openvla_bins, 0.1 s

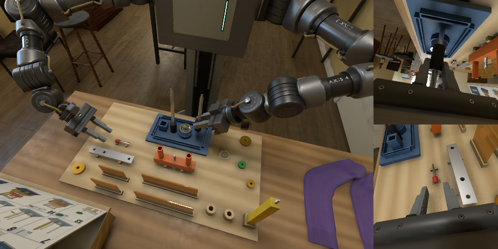R -301 37 707, 72 56 41, -26 77 -59, 32. L 43 -9 671, -71 18 67, -35 74 -57, 25. Base. Camera 1442, 2 -61 -80

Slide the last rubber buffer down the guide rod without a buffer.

128 128 128 128 128 128 74 128 132 134 128 128 128 50 128 128 128
